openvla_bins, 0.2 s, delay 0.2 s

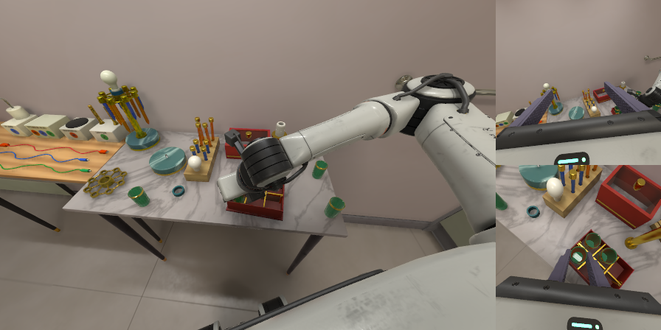R -27 78 488, -21 32 93, 90 -32 31, 38. L -330 -111 105, 27 -49 83, 96 21 -19, 128. Base. Head -17 46. Camera 477, 0 -70 -72

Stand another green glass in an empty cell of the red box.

128 129 128 128 128 128 110 128 128 128 128 128 128 255 128 128 128 128 128
